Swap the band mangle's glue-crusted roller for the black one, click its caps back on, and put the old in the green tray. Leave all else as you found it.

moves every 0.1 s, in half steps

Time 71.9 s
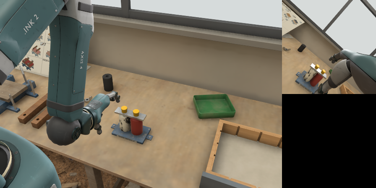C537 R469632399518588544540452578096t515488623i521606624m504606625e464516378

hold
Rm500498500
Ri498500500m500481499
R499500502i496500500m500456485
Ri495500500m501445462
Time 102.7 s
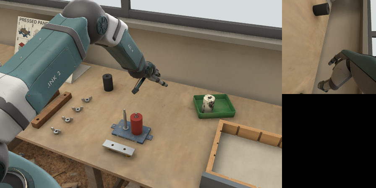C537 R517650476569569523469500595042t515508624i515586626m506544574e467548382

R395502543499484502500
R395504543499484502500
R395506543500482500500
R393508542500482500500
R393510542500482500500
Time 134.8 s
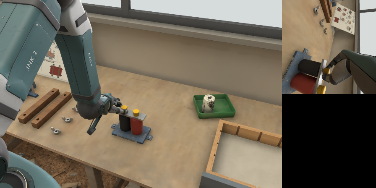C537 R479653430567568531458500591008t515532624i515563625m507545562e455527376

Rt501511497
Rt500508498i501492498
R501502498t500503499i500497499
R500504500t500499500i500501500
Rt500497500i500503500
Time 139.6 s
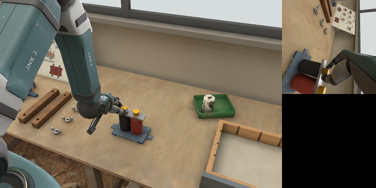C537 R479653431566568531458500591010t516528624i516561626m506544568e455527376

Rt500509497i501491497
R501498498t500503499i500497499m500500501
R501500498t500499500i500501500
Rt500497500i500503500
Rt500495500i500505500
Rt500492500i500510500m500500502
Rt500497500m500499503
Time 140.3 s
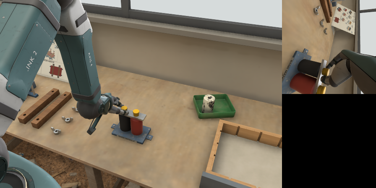C537 R479653431567568531458500591016t516524624i516566626m506544569e455527377

R498498499i500504500m500499504
R498478499t499493500i499508500
R496452499m500500502
R486432491500498500500
R471424485500494500500
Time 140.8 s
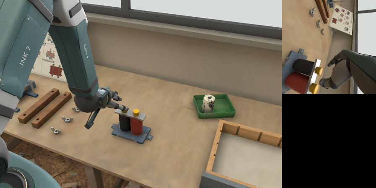C537 R479646430566568532457500590030t515516624i515578626m506543573e452519371

R464430482500494500500
R466444483500494500500
R478468489500496500500
hold
R499498502
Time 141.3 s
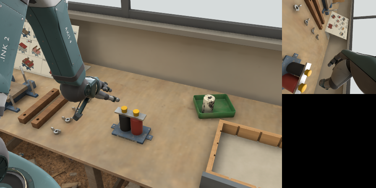C537 R471632426565568535453500588032t515514624i515579626m506543574e447508362

hold
hold
hold
hold
hold
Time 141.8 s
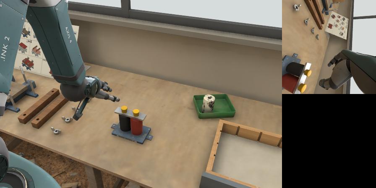C537 R471632427565568535453500588032t515514624i515579626m506543574e446508362

hold
hold
hold
hold
hold
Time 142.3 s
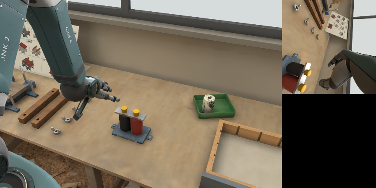C537 R471632427565568535453500588032t515514624i515579626m506543574e446508362

done
